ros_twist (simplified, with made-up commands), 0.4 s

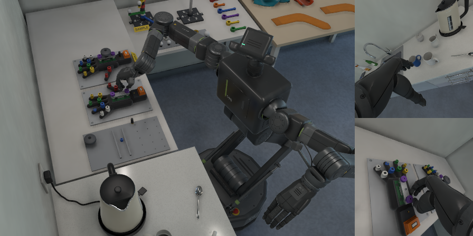R 412 -413 942, 0 0 -100, 55 -84 0, 8, tips 6 43 119, 24 67 125, 7 66 125, -10 41 63, -22 40 56. L 350 502 1200, 0 0 -100, -100 0 0, 96, tips 15 12 123, 21 -106 124, 4 -106 125, -13 -107 122, -28 -104 102. Base. Camera 914 706 2250, -37 -50 -78, -83 55 4

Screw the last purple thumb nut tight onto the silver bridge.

right_twist: {linear: {x: -0.001, y: 0.003, z: 0.000}, angular: {x: -0.01, y: 0.02, z: 1.92}}
right_gripper: {position: 0.034}
right_thumb: {thumb_x: 0.006, thumb_y: 0.005, thumb_z: -0.001}
right_index: {index_x: 0.000, index_y: -0.004, index_z: 0.000}
right_middle: {middle_x: 0.000, middle_y: 0.000, middle_z: 0.000}
right_ring: {ring_x: 0.000, ring_y: 0.000, ring_z: 0.005}
right_little: {little_x: 0.000, little_y: -0.001, little_z: 0.003}
left_twist: {linear: {x: 0.001, y: 0.002, z: -0.001}, angular: {x: 0.00, y: 0.00, z: 0.00}}
left_gripper: {position: 0.096}
left_thumb: {thumb_x: 0.000, thumb_y: 0.000, thumb_z: 0.000}
left_index: {index_x: 0.000, index_y: 0.000, index_z: 0.000}
left_middle: {middle_x: 0.000, middle_y: 0.000, middle_z: 0.000}
left_ring: {ring_x: 0.000, ring_y: 0.000, ring_z: 0.000}
left_little: {little_x: 0.000, little_y: 0.000, little_z: 0.000}
cmd_vel: {linear: {x: 0.000, y: 0.000}, angular: {z: 0.003}}
